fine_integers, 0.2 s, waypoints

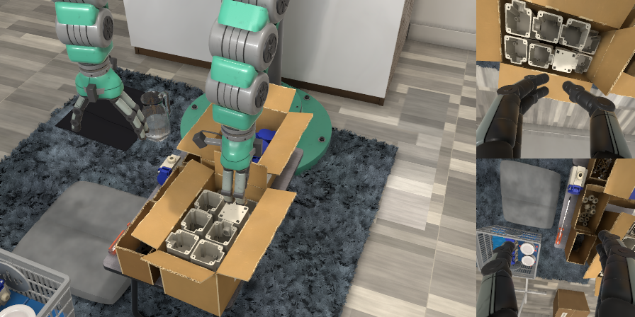R 662 -191 527, 0 0 -100, -8 100 0, 126, tips 0 -75 146, 12 74 147, -12 74 147. L 764 115 501, 0 0 -100, -100 5 0, 20, tips 0 19 146, 12 -18 147, -12 -18 147. Camera 1454 277 1236, -72 -17 -68, -21 98 -2
66243,-19066,52693,1181,-31385,5,12610,0,-7487,14559,1151,7361,14675,-1152,7361,14675,76361,11520,50130,21655,-22760,-28,2014,0,1928,14573,1152,-1795,14678,-1152,-1796,14678

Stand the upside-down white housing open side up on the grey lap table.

66247,-19071,52693,1179,-31384,-2,12610,0,-7487,14560,1151,7360,14675,-1152,7360,14675,75736,10242,47430,20120,-24129,-28,2013,0,1918,14599,1152,-1758,14707,-1151,-1758,14707
